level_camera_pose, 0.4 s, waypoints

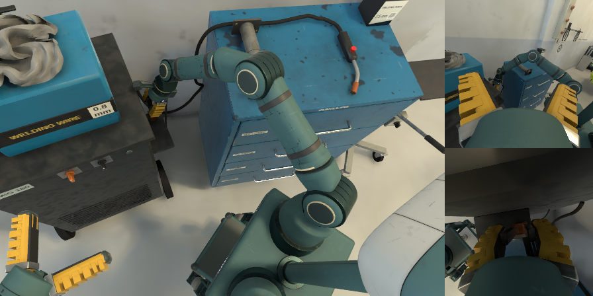R -144 977 540, -42 89 -18, -40 0 92, 40. L -168 477 46, 43 7 90, 90 2 -43, 87. Camera 1887, 11 92 37, 99 -12 0
R464744385458589482460500592040 L458619261543507590590502457087

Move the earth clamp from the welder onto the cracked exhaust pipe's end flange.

R475708386458589482461500592030
